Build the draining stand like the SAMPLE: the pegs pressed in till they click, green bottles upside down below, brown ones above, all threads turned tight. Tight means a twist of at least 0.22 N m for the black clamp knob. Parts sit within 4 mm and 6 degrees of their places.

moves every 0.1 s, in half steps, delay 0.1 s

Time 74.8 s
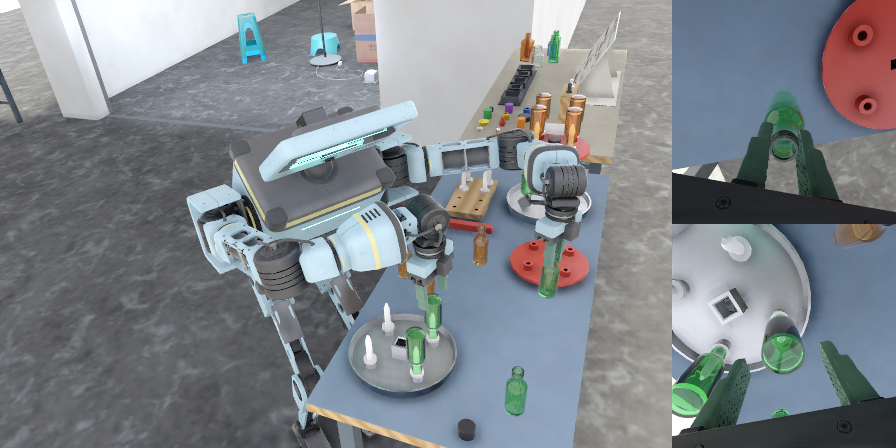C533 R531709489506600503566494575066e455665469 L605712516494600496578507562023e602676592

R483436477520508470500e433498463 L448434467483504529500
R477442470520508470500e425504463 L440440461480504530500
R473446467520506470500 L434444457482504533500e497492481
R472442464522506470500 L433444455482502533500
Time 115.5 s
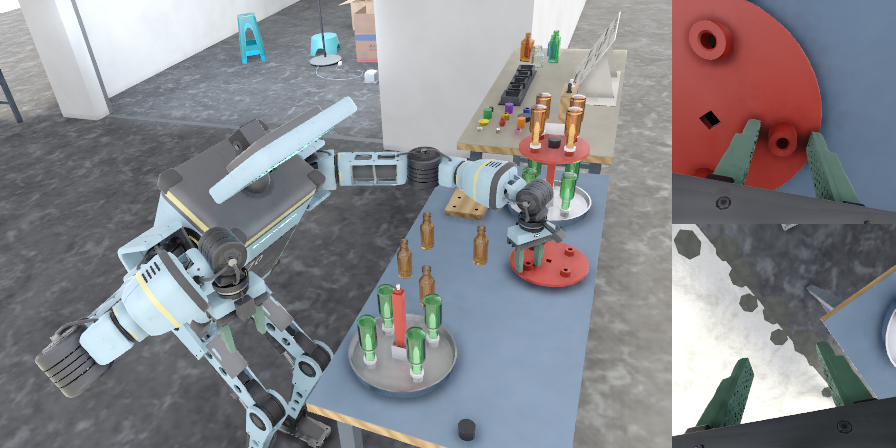C533 R433696452500600500577500564060e369667420 L602741548500600500406500466045e541684595

L500500500500500500460
L500500500500500500460
L500500500500500500470
hold
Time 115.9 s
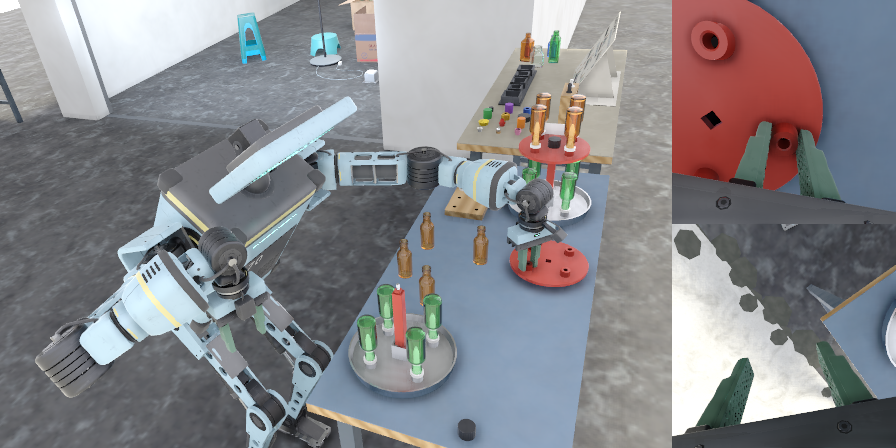C533 R433696452500600500576500564060e369667420 L602741548500600500406500466025e541684595

hold
L500482500
L500450500
L490422491
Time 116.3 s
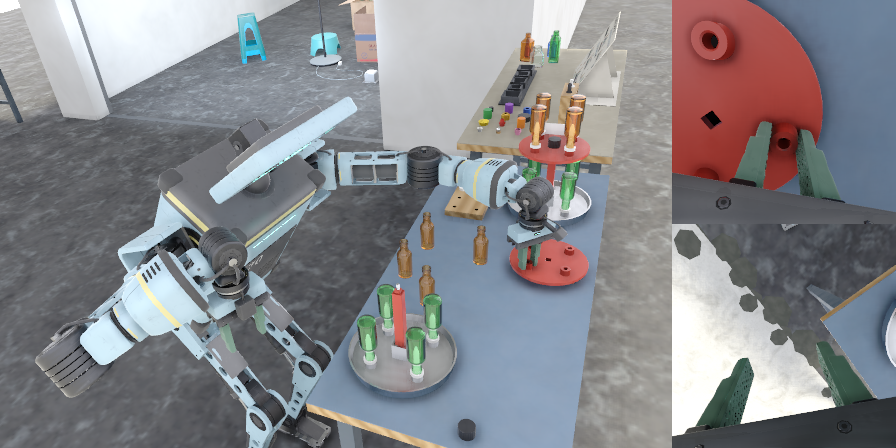C533 R433696452500600500576500564060e369667420 L602738548500600500406500466025e541684595

L468408478
L447416464
L429436452
L417452443
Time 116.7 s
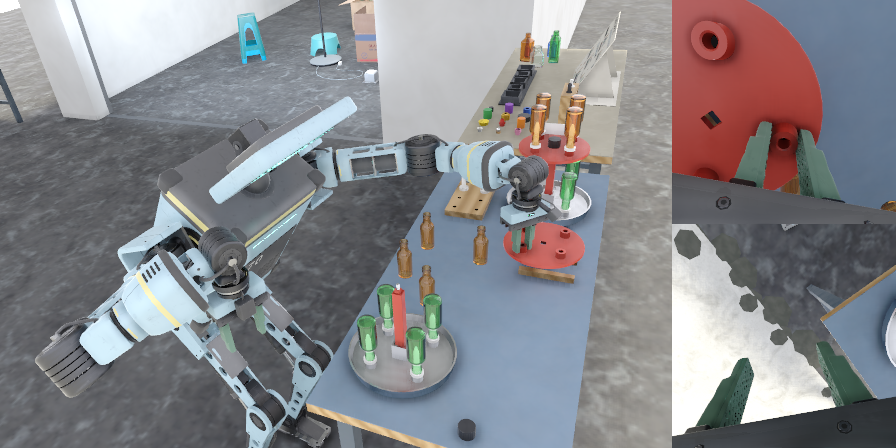C533 R433696452500600500576500564060e369667420 L593721542500600500406500466024e541676597

L414454440
L413456442502502500500
L411456441
L411456441e492470475
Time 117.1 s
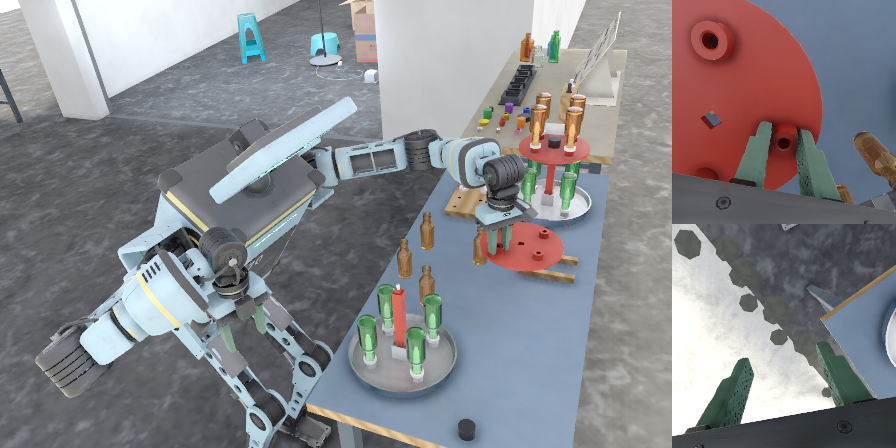C533 R433696453500600500576500564060e369667420 L575711530500600501406500467024e540671597

L415456442500502500500
L413456442
L413454444
L410456445e483464459
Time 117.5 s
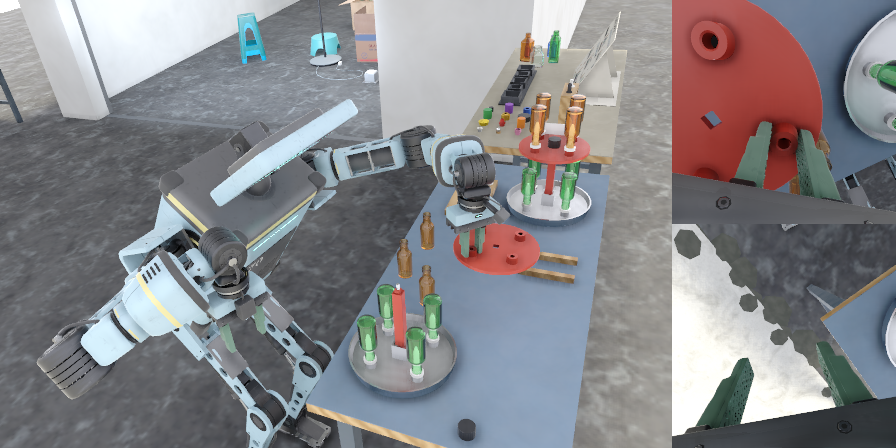C533 R433696452500600500577500564060e369668420 L553700515500600501405500467024e537664588

L413456444500502500500e478456455
L415458444e475460451
L416462449e474468448
L425462455e473470452
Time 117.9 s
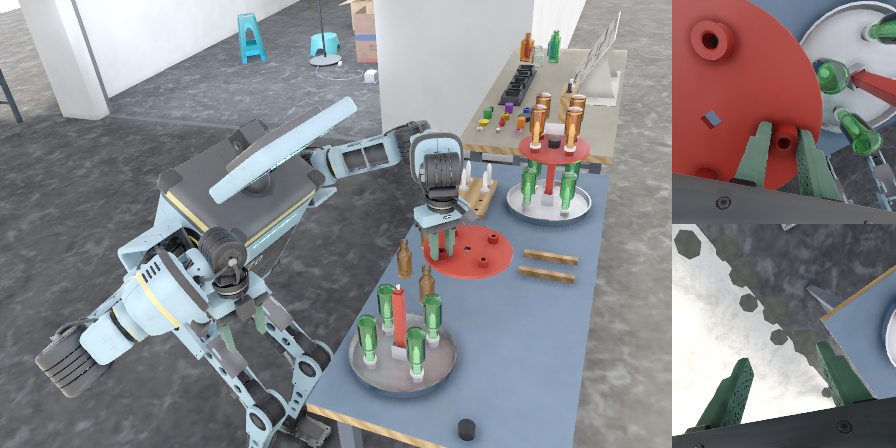C533 R433696452500600500576500564060e369667420 L534691503500600501405500468024e532656577

L439468462
L461480476
L484490490
hold
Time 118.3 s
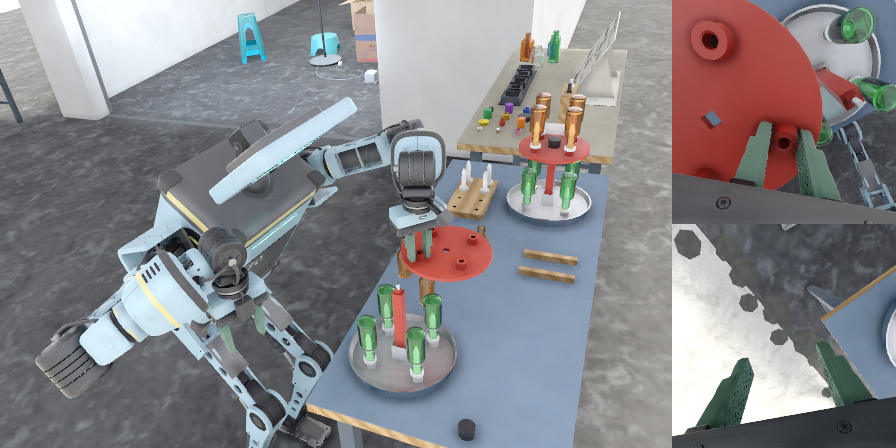C533 R433696452500600500576500564060e369667420 L525687498500600501405500468024e529653571

hold
hold
L466498477502498499500
L435498455
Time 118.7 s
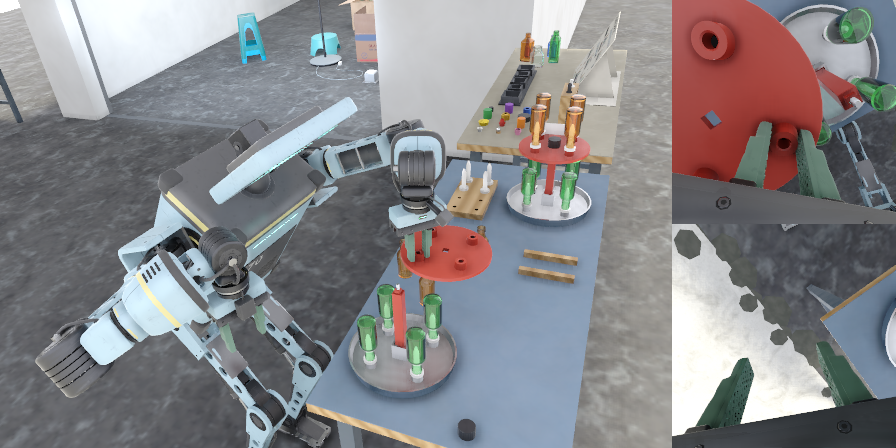C533 R433696453500600500576500564060e369667420 L525687497499600501405500468024e529653571

L421496444500498498500
L425496447
L424498448
L428500449500498498500
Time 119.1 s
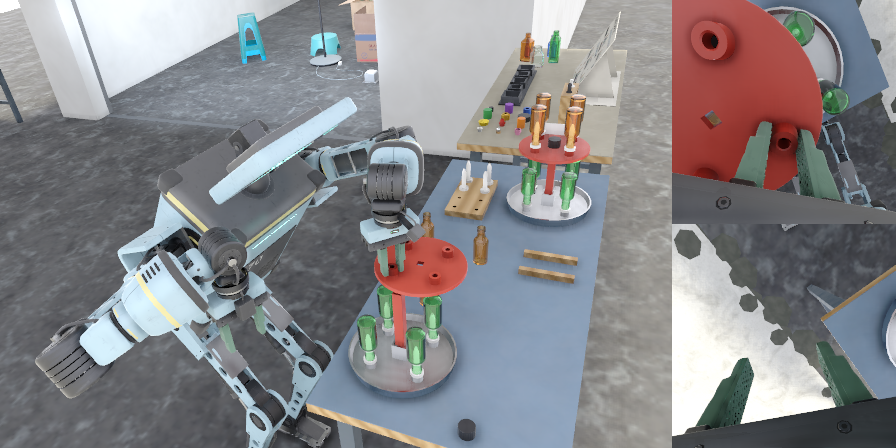C533 R433696452500600500577500564060e369667420 L508686485500600501406500466024e521651559

L444506461
L463516474500498500500
L484526488
L497528497
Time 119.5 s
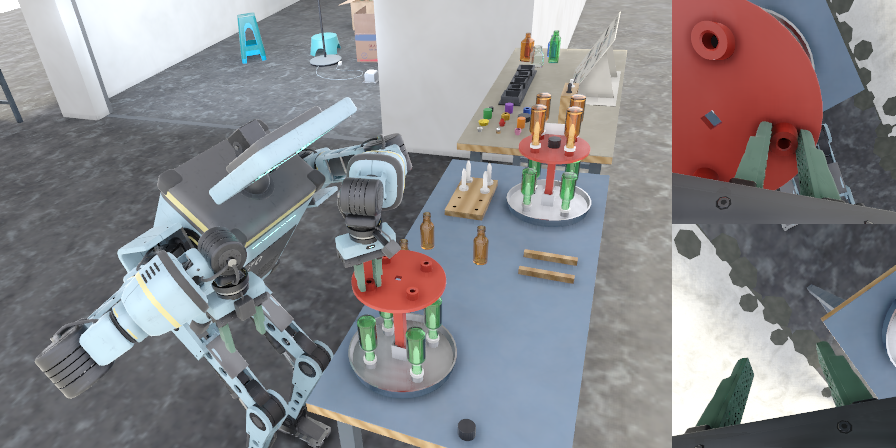C533 R433696452500600500576500564060e369667420 L497689478500600501406500465024e514651550

L500518500
hold
hold
hold
hold
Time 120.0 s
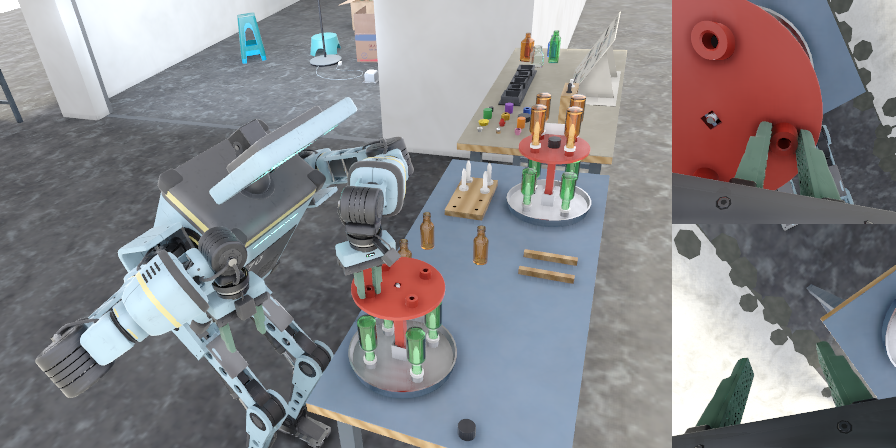C533 R433696452500600500576500564060e369667420 L497692477500600501406500465024e515653550

L500500498499500498500
L500504498
L500508500
L500510500
L500510500
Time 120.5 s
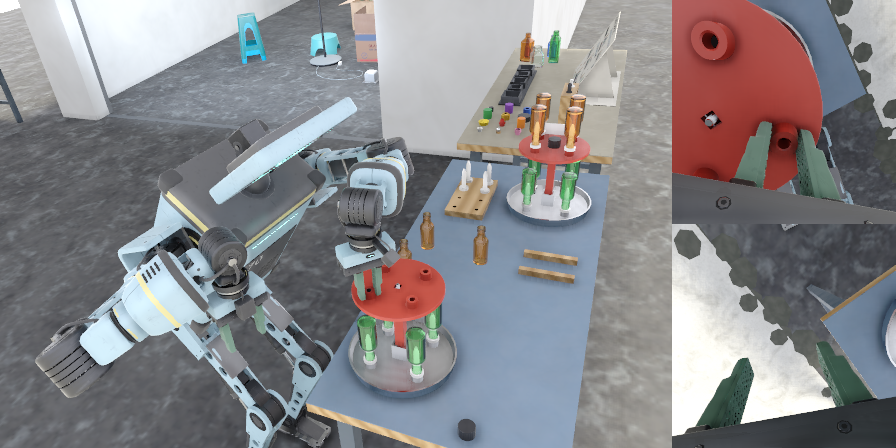C533 R433696452500600500576500564060e369667420 L497694477500600500406500465024e515654550

hold
L500502502
hold
hold
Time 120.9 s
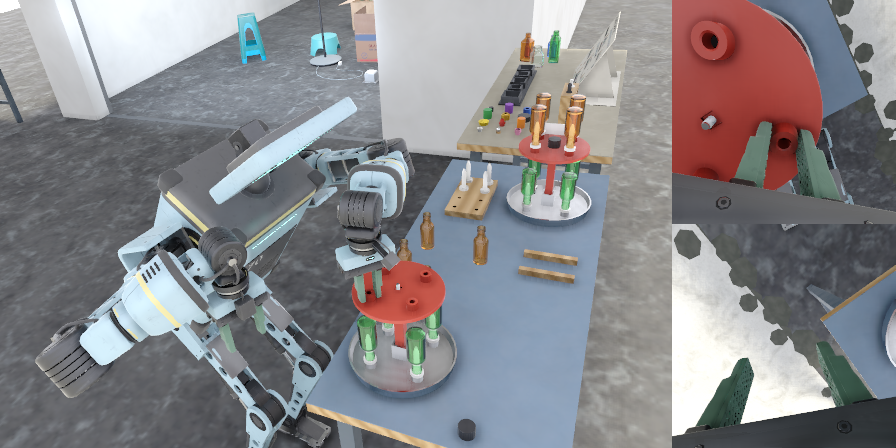C533 R433696452500600500576500564060e369667420 L497695477501600500406501465025e515654550

L500500502500504502500
L499502504500508502520
L499502504
L500502502502502500500
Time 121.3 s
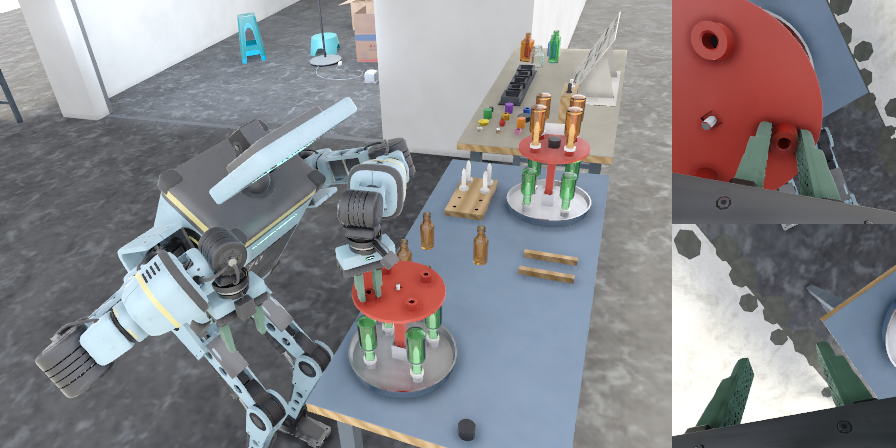C533 R433696452500600500576500564060e369667420 L497695478500600500405500468024e516654551

hold
L498498500
L500478500
L500454502
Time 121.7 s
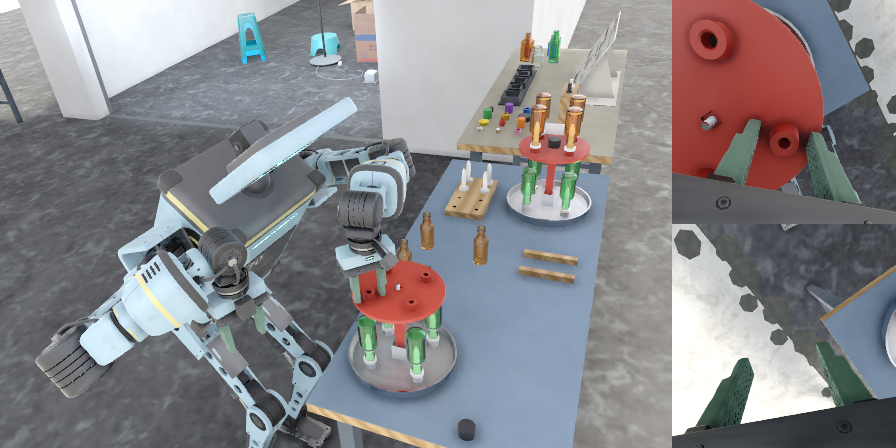C533 R433696452500600500576500564060e369667420 L497695478500600501405501469044e516654550

L493434504
L485430509
L463454526
L442484542
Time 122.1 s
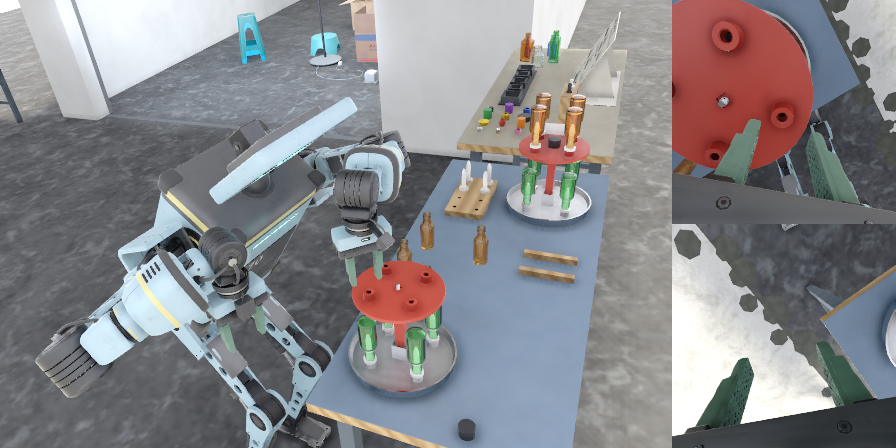C533 R433696452500600500576500564060e369667420 L495682479500600500405500469044e512648550

L450498537e509486521
L466500522e503488513
L483500510
hold
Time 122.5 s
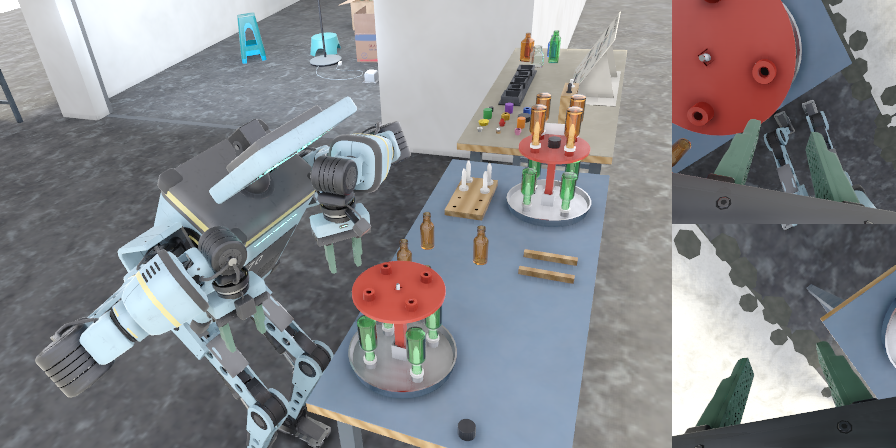C533 R433696453500600500576500564060e369667420 L484680486501600500405501469044e514645554

hold
hold
hold
B502499504
